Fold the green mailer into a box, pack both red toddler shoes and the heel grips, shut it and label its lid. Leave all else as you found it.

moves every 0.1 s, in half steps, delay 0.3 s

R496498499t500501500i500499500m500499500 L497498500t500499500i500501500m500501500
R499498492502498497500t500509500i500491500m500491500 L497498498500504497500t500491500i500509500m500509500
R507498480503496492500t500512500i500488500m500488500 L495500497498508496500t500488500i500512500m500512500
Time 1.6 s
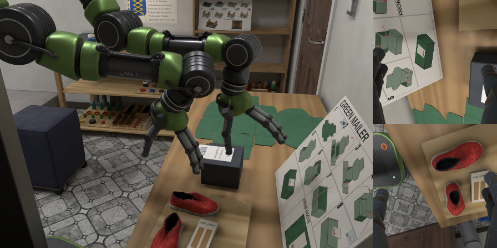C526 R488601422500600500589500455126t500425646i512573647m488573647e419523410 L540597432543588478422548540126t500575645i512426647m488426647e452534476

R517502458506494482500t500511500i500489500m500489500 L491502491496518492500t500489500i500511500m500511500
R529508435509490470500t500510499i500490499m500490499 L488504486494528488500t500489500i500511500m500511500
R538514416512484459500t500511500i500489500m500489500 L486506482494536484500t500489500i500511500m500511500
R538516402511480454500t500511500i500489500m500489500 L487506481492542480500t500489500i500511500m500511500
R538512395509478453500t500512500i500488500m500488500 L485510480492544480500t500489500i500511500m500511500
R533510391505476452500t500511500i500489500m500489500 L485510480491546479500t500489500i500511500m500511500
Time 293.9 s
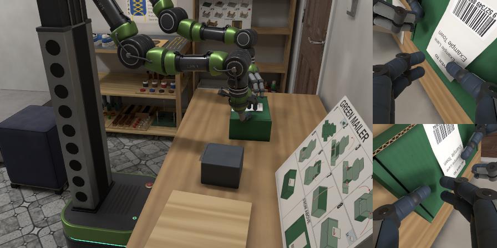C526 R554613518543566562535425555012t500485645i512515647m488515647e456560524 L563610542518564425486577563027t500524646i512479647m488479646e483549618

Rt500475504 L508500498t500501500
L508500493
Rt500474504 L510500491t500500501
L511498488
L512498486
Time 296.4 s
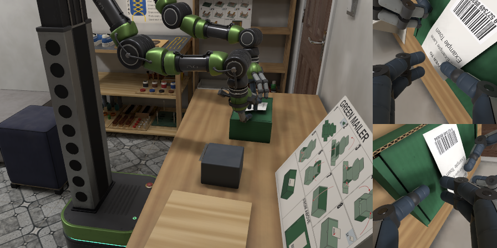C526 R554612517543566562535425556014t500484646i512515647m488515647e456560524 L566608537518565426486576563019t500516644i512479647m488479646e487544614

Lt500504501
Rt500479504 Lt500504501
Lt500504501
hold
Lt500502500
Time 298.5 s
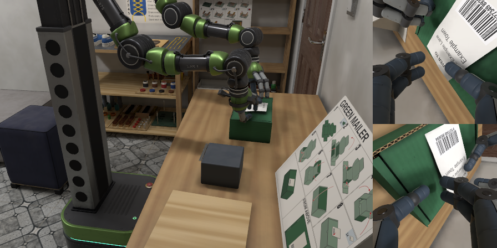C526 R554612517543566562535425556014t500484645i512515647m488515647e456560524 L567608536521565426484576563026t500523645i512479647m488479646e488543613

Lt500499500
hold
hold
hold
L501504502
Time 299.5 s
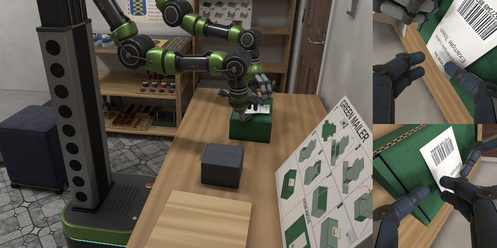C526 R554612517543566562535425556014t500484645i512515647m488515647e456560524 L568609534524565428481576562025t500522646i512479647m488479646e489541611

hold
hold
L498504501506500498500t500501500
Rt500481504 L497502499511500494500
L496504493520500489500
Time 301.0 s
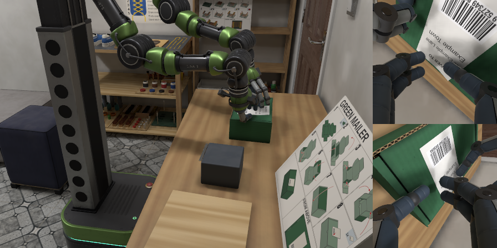C526 R554612517543566562535425556014t500484645i512515647m488515647e456560524 L567612532540579454494553585024t500521644i512479647m488479646e485534599

hold
Lt500506502
hold
Lt500506502
hold
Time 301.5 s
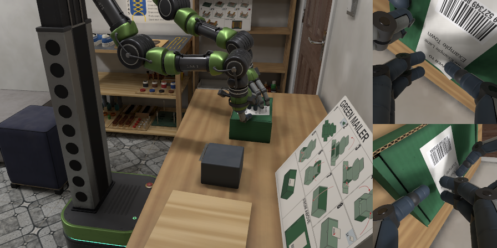C526 R554612517543566562535425556013t500484645i512515647m488515647e456560524 L567612532542580458496548587026t500522645i512479647m488479646e486532597

hold
Lt500505502
L496512499497502499500
L496514499
Lt500505502
L497516499
L497516499
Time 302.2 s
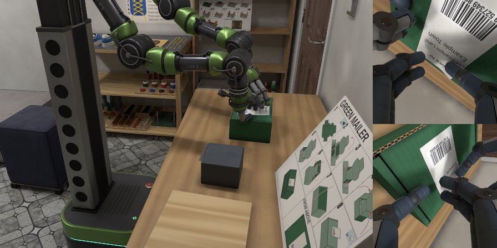C526 R554612517543566562535425556014t500484646i512515647m488515647e456560524 L567612531542580458496548587026t500523645i512479647m488479646e485533597

Rt500482504
hold
hold
L497516497t500507503
hold
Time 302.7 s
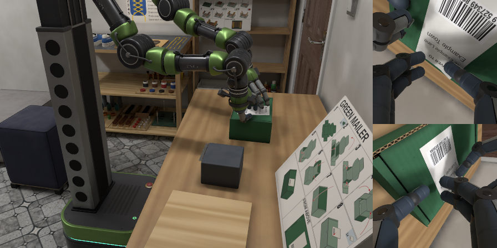C526 R554612517543566562535425556014t500484646i512515647m488515647e456560524 L567612532543580457497548587025t500521645i512479647m488479646e485533597

Lt500508503
L497516497
Lt500509502
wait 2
L497518497496502499500t500509502
L497520499
L497522499
L497524499496500499500t500510503
Rt500483504 L497524499
L496526499
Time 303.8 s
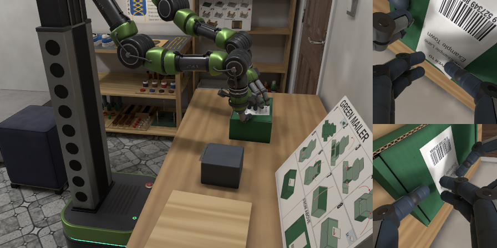C526 R554612517543566562535425556014t500484646i512515647m488515647e456560524 L567612532543579457497549587025t500521645i512479647m488479646e485534598

L497526499497502499500
hold
Lt500513504
Rt500483503
Lt500514504
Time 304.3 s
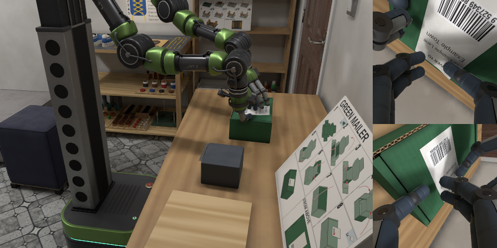C526 R554612517543566562534425556014t500484646i512515647m488515647e456560524 L567612532544578456497550587023t500520644i512479647m488479646e484536599

Lt500515504
hold
Lt500516504
hold
Lt500517504
L497524497t500517505
L497522497t500518505
L497520497
L497516499
L497514499t500517504
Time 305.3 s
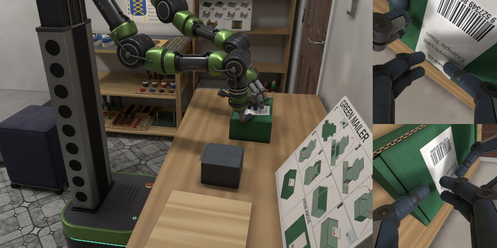C526 R554612517543566562534425556014t500484646i512515647m488515647e456560524 L567612532544578456498550587025t500521645i512479647m488479646e484536599

L498510501
Rt500483503 L498508501t500516503
L499508503t500515502
L499506503
L499506504t500512501
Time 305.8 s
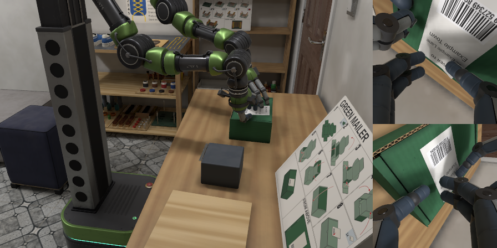C526 R554613517543566562535425556013t500485645i512515647m488515647e456560524 L567611531544578455498550586028t500524647i512479647m488479646e483537599

Lt500511501
Lt500510501
Rt500482504 Lt500509500
Lt500508500
Lt500507500
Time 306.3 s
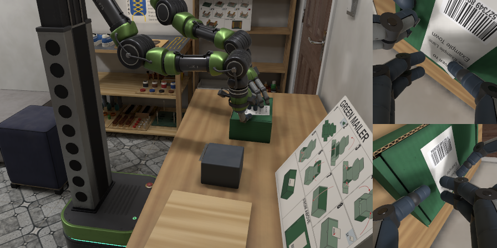C526 R554613517543566562535425556013t500485645i512515647m488515647e456560524 L567611531544578455498551586030t500526647i512479647m488479646e483538599

Rt500481504 Lt500506501
Lt500506501
Lt500506501
Lt500505501
L499502504
Rt500481504 Lt500504501
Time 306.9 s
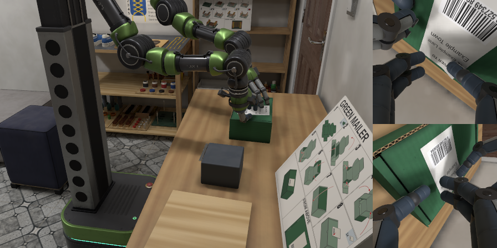C526 R554613517543566562535425556013t500485645i512515647m488515647e456560524 L567611531544578455498551586029t500525646i512479647m488479646e483538600

L499498504t500504501
L499496504
L499494504t500503501
L499494504
Rt500480504 L498494501t500497499
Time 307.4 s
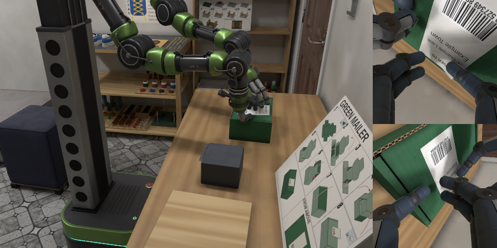C526 R554613517543566562535425556013t500485645i512515647m488515647e456560524 L567611531544578455498551586028t500525646i512479647m488479646e482538600

L500496500t500495499
hold
L500498500
hold
hold
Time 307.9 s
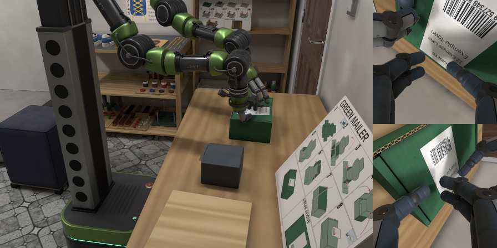C526 R554613517543566562535425556013t500485645i512515647m488515647e456560524 L567610532544578455498551586027t500524646i512479647m488479646e482539600

hold
R495516504504502499500 L501498502
R497512503504504499500 L501494504499500503500
R498504501504508499500t500480504 L503490503494502506500
R499496498504510501500 L504488501489504510500
R496492489503510501500 L507492496480508517500
R495490478502510499500 L510494492473512521500
R491498473t500485502 L513498489468514525500
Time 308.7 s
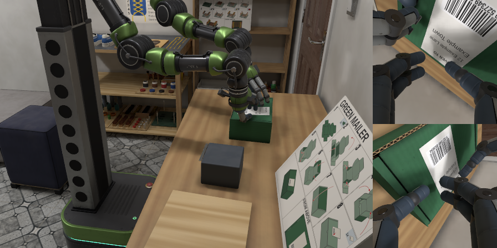C526 R554612517544565561536424555015t500483646i512515647m488515647e455560525 L567609532542578454498552585026t500523646i512479647m488479646e482539601

R489508474t500489502 L513498487464514524500
R490518482t500492501 L513498489462512519500
R492524490501500502500t500494501 L510498491462508512500
R494526496t500494501 L508498493466504507500
R497524497t500493501 L507500496474502504500
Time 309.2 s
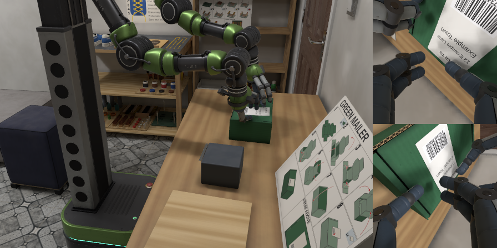C526 R554611513547565560538424552021t500477648i512515647m488515647e454561523 L569608529527573437495566575026t500523646i512479647m488479646e489535604

L505500496484500501500
Rt500489503
Rt500487504
R498512501
Rt500485505
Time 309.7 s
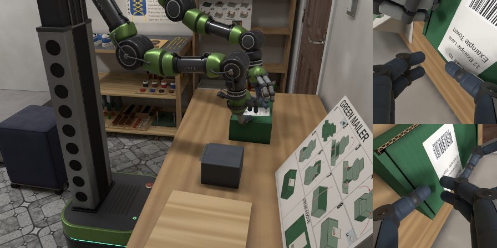C526 R553613512547565560539424552011t500486644i512515647m488515647e455560523 L570608527523561424494578562026t500523646i512479647m488479646e491535607

Rt500484505
Rt500483505
L498502501501496502500
Rt500482504 L499504498501490502500
L500506494499480504500
Rt500482504 L499510492499474504500
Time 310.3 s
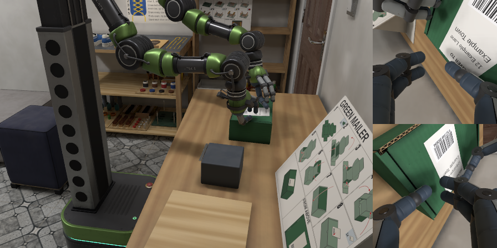C526 R553613512547565560539424552011t500487645i512515647m488515647e455560523 L570608527523561424494579561026t500523646i512479647m488479646e491535607

Rt500481504 L501512489499470503500
Rt500481505 L499514492496472501500
Rt500480505 L500514494496478499500
L499514498497486497500
Rt500480504 L500512500
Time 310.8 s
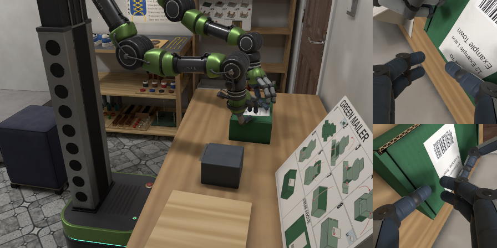C526 R553613512547565560539424552011t500486645i512515647m488515647e455560523 L571609526532561427484579559026t500523646i512479647m488479646e490536605

Rt500480504 L500512500
L500510500499498498500
Rt500480504 Lt500503501
Lt500504501
Rt500479504 Lt500505501
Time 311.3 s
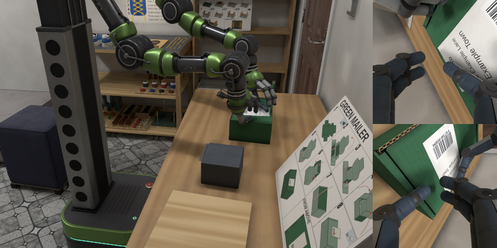C526 R553612512547565560539424553012t500485645i512515647m488515647e455560523 L571611526539559429481580557023t500520645i512479647m488479646e489537605

Lt500506501
hold
Lt500507501
Rt500478504 Lt500507502
L496506501499500498500t500508502
L487508504501500502500
L475508506501502504500t500508502
L463510510502504508500
L455510511503504510500t500509502
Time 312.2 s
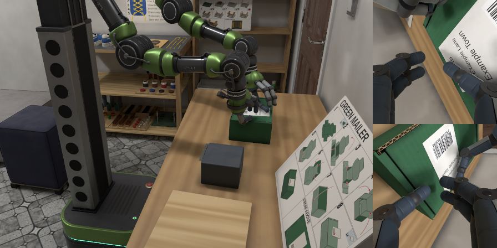C526 R553612512547565560539424553012t500485645i512515647m488515647e455560523 L571611525540559429481581556024t500520645i512479647m488479646e488538606

Rt500477503 L453512511503504510500
L451512512505504509500
L453512511504504507500t500509503
L451512512504504507500t500510503
Rt500478504 L451512512503504510500
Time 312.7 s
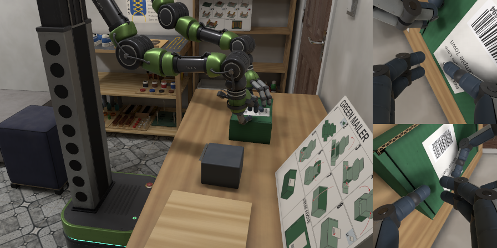C526 R553612513547565560539424553013t500485645i512515647m488515647e455560523 L565611527536561429479579557024t500521645i512479647m488479646e482545609

L452512514503504510500t500511502
L452510514503504510500
Rt500478505 L454510513505504509500
L453510511t500512502
L455510511504504507500
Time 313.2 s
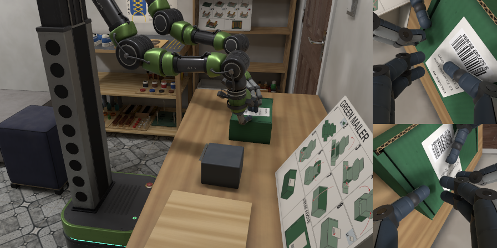C526 R553612513547565560538424553013t500484645i512515647m488515647e455560523 L557611529532564430477577559024t500521645i512479647m488479646e477551612

L465510507
L477510506502502506500t500511502
hold
hold
hold
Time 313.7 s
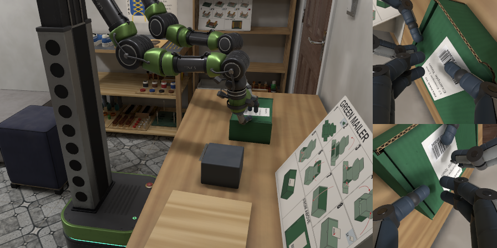C526 R553612513547565560538424553014t500484645i512515647m488515647e455560523 L549611531529566431475575562026t500522645i512479647m488479646e472555614

L500502500
hold
L508498499501504502500
L517494501501510502500
L532492502500522500500t500508502
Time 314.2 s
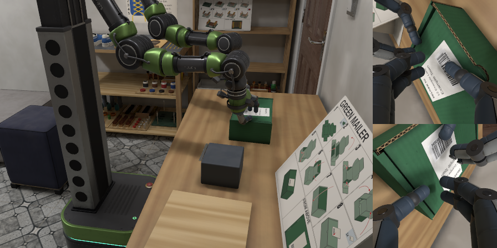C526 R553612513547565560539424553013t500484645i512515647m488515647e455560523 L549611531528567431475575562028t500524646i512479647m488479646e473555614

L545494502500534500500t500506501
L551496502498542501500t500503501
L556498503498548501500t500501500
L554500503498548494500t500499500
L554500505498544488500t500499500
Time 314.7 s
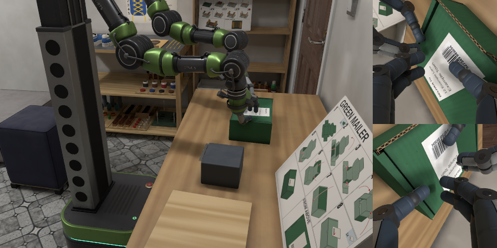C526 R553612513547565560539424553013t500484646i512515647m488515647e455560523 L554610531518567428483575565032t500529647i512479647m488479646e480549612

L551500507497538478500t500498499
L550498505496530470500t500498499
L546504504495522466500t500496499
L540508501495512466500
L530516501497504472500
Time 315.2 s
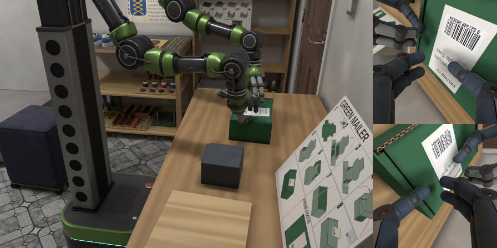C526 R553612513547565560539424553013t500484646i512515647m488515647e455560523 L564610532502564424508576564030t500526646i512479647m488479646e493535609

Rt500479504 L520520498497498478500t500498500
L511518496499496485500
L506516498499496490500
L501514497t500505501
hold
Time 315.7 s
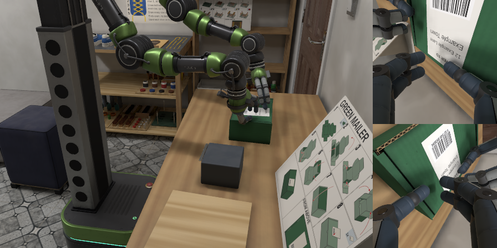C526 R553612513547565560539424553014t500484646i512515647m488515647e455560523 L570612532510562422525575562022t500518645i512479647m488479646e492536609

Lt500509502
Lt500510503
Lt500512503
Lt500513503
L496508501501500502500t500514504
L487508504502502506500t500515504
L475510508503506510500t500515504
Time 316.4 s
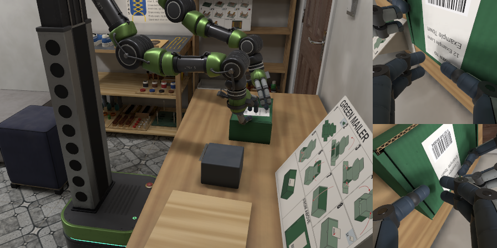C526 R553612513547565560538424553014t500484646i512515647m488515647e455560523 L570612531513561422526574562021t500517644i512479647m488479646e492537609

L463512510502508514500t500515503
L456516512504510518500t500515503
L452516514504510520500t500516503
L450518514504510520500
L450516514506510519500t500516503
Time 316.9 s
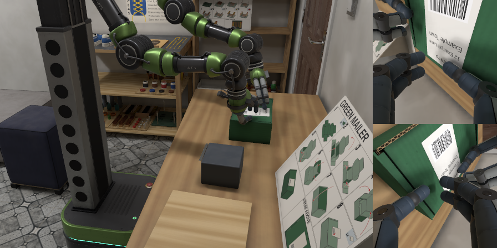C526 R553612513547565560539424553013t500484646i512515647m488515647e455560523 L567611532507562422525575562024t500520645i512479647m488479646e490539610

L449516512504510520500
L449516512506510519500t500517503
L449514512504510520500
L449514512504510520500t500517503
L449512512504510520500
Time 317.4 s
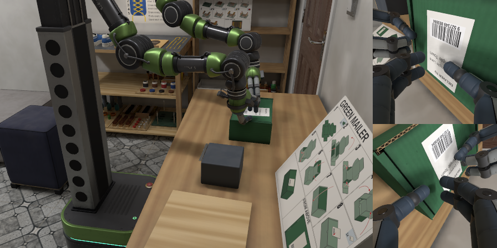C526 R553612513547565560538424553013t500484646i512515647m488515647e455560523 L559611534496565424521575562025t500521645i512479647m488479646e488542612

L449512512504510520500
L451512512504510520500
L463512508
hold
Rt500480504
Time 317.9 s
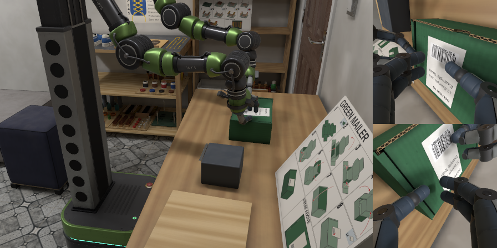C526 R553612513547565560539424553013t500484646i512515647m488515647e455560523 L551611536485565426518576563027t500523646i512479647m488479646e486544613

hold
L490512503t500514502
hold
Lt500513502
hold
Lt500512502
R497514499 L494508502
R497508499 L496504499
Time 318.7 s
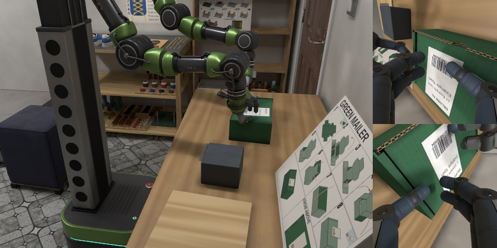C526 R553612513547565560539424553013t500484646i512515647m488515647e455560523 L549611537482565426517576563028t500524646i512479647m488479646e486545613

R497500499 L506498494t500511502
R494488496 L520492483
R490474489 L537492465498494494500
R484462476 L549494450498490486500t500508501
R471450463t500490501 L548496447495486478500t500505501
R459442450t500498500 L539498452493484477500t500504500
R443438436t500510498 L532500458492484475500t500502500
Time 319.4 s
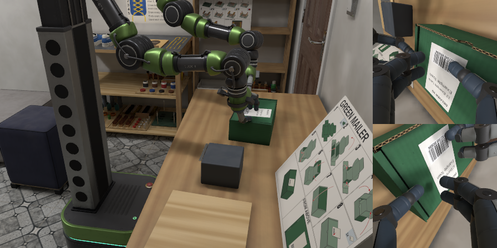C526 R552608511547565560539424552029t500469649i512515647m488515647e454561523 L555610532485565426517576563032t500528647i512479647m488479646e490539610

R430442426t500516497 L529500461490482476500t500501500
R423446420t500515497 L534506462490480470500t500500501
R421452421 L536510461489476466500t500499500
R431462432 L530516469493476466500t500499500
R447470448 L519520481499478471500
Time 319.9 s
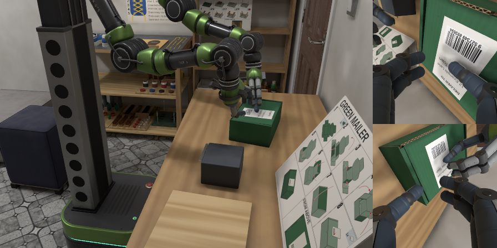C526 R543599499547565560539424552018t500480647i512515647m488515647e450562519 L562610524502563422522576562031t500527646i512479647m488479646e491535606

R467482469 L508520491502482480500t500502501
L501520497
L498516501500494494500t500506502
Lt500509502
Lt500511503
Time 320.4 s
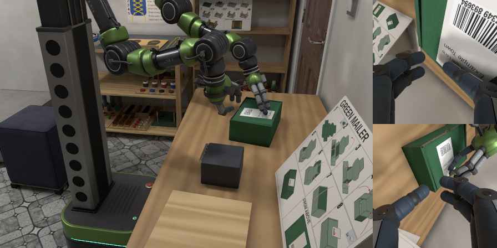C526 R533593489547565560539424552014t500484646i512515647m488515647e446562516 L567612520523560423527572564021t500517644i512479647m488479646e487537604

Lt500513504
L494510502t500514504
Lt500516504
Lt500517504
Lt500518504
Lt500519504
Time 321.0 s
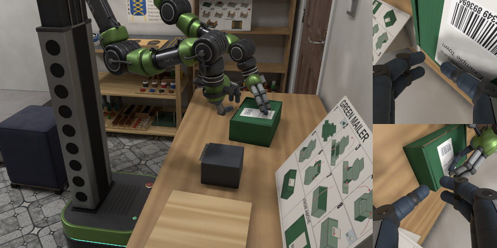C526 R533593489547565560539424552014t500484646i512515647m488515647e446562515 L567612519524559423528572564021t500517644i512479647m488479646e486538603

R503500501 Lt500520504
Lt500520504
Lt500521505
Lt500522505
Lt500522505
Lt500523504
Lt500523504
L490514508500502506500t500523504
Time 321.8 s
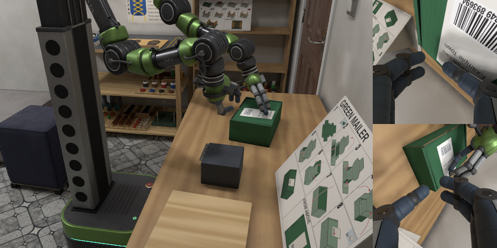C526 R533593489547565560539424552014t500484646i512515647m488515647e446562515 L567612519524559423528572564023t500519645i512479647m488479646e486538603

L478512509502506512500t500524504
L466510513503510516500t500524503
L455514517505512522500
L447518519506514523500
L445520520506514525500
L445520520506514525500
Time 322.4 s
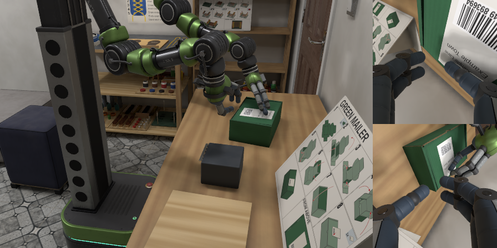C526 R533593489547565560539424552014t500484646i512515647m488515647e446562515 L565610519519561423527573563028t500524646i512479647m488479646e486539605

L445518520504514526500t500519502
L445516520504514526500
L445516518504514526500t500518501
L445514518506516525500t500517501
L447512517506516525500
